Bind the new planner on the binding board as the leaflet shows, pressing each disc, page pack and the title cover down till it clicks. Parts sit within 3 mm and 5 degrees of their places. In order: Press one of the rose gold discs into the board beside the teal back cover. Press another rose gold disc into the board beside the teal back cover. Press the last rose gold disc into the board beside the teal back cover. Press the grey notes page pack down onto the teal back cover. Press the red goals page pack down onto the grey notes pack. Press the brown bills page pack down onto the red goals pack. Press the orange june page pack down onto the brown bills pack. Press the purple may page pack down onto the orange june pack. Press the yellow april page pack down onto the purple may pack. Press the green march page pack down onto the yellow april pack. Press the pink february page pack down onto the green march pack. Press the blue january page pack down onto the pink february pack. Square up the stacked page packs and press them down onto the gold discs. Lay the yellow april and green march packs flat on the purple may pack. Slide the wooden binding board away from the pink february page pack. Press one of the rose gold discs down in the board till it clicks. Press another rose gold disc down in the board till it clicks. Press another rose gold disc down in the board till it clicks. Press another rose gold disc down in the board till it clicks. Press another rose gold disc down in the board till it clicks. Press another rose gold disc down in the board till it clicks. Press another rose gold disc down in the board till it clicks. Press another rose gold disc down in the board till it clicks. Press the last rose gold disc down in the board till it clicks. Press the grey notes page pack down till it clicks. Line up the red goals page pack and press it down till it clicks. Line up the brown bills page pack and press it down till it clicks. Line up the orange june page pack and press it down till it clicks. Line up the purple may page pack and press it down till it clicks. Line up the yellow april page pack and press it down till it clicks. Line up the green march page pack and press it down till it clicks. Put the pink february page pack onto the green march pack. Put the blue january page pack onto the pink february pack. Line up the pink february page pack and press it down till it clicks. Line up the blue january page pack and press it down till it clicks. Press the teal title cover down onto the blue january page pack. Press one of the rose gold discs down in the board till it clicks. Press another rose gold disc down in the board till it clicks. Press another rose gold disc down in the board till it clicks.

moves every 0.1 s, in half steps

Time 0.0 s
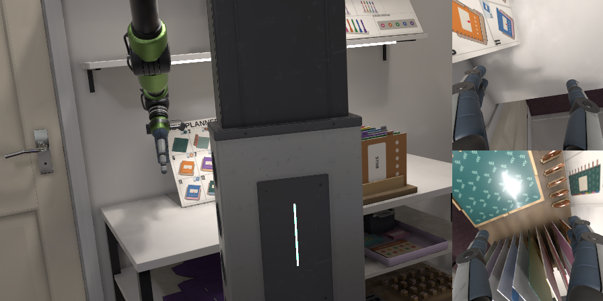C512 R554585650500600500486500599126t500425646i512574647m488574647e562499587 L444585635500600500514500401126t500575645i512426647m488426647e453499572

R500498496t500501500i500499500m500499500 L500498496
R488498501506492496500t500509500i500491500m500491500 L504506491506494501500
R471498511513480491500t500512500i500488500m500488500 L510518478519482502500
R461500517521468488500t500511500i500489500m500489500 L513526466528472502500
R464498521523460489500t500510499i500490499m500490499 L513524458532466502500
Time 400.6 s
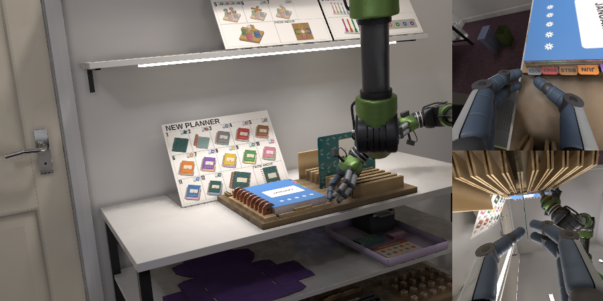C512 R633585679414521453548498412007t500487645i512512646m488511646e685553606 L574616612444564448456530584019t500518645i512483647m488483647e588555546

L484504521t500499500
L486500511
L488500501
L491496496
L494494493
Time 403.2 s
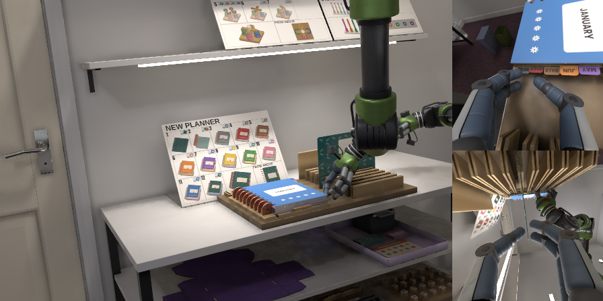C512 R633585679414521453548499412007t500487645i512512646m488511646e685553606 L572614618444564448456530584018t500518646i512483647m488483647e589555551

hold
hold
L499498497
hold
hold
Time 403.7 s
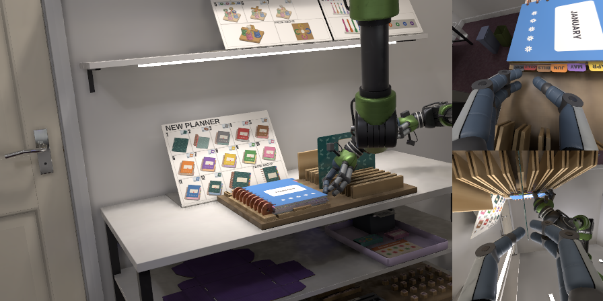C512 R633585680414521453548499412007t500487645i512512646m488511646e685553606 L573613621444564448455530584018t500517645i512483647m488483647e590554553

hold
L493498510506506505500
L487494523514512509500
L483492532518516513500
L482492534520518514500
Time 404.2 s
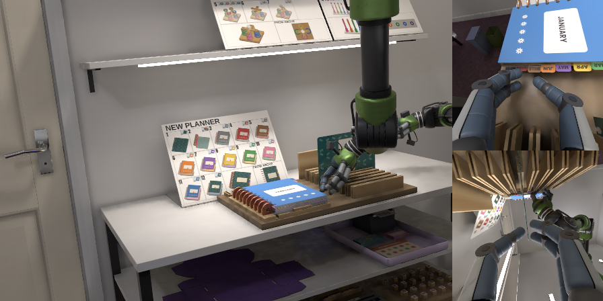C512 R633585680414521453548498412007t500487645i512512646m488511646e685553606 L571612625438565456460522589017t500517645i512483647m488483647e590554552

L480492535520518514500
L480494533518518513500
L485494522
L493498510
L497498501502502501500
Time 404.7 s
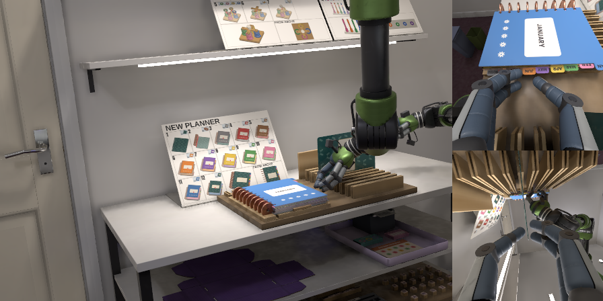C512 R633585680414521453548498412007t500487645i512512646m488511646e685553606 L568611631430564468467511594017t500517645i512483647m488483647e590555551

hold
hold
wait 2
L501500487511502501500
L506500477519506502500
L509502467527508504500
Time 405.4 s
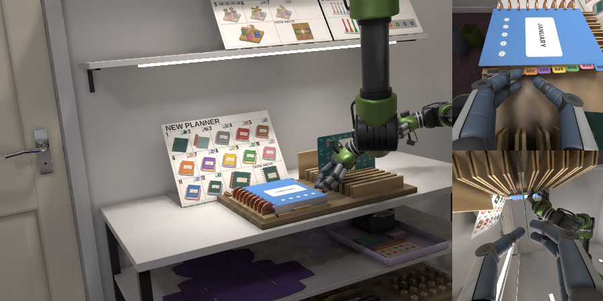C512 R633585680414521453548498412007t500487645i512512646m488511646e685553606 L568611629429565474469504595017t500517645i512483647m488483647e589555547

L510500463530508503500
L508502464530508503500
L507502466528508502500
L499510473519506502500
L491514481
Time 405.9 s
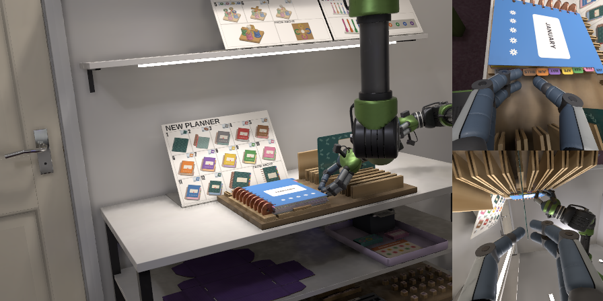C512 R633585679414521453548499412007t500487645i512512646m488511646e685553606 L569612623427568491474486596017t500517645i512483647m488483647e584556533

L489514491
hold
hold
L499500497
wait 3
L502500496504508502500
